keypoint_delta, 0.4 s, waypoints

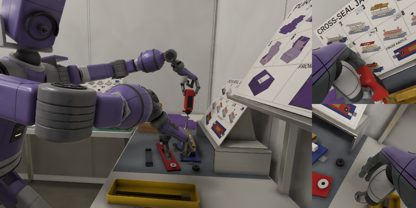R 77 280 625, 1 99 16, 100 0 -6, 31, tips 14 24 124, 23 69 125, 6 69 125, -10 40 66. L 180 97 984, 0 100 0, -100 0 -7, 36, tips 15 -22 124, 24 -72 125, 6 -72 125, -10 -43 56. Base. Camera 382, 0 16 99, 100 -2 0

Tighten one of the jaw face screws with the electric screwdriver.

R500500500495500500504500500t500500500i500500500m500500500r500500500 L499511498516500501486500499t504461485i498520494m499521492r500500500 B500500500
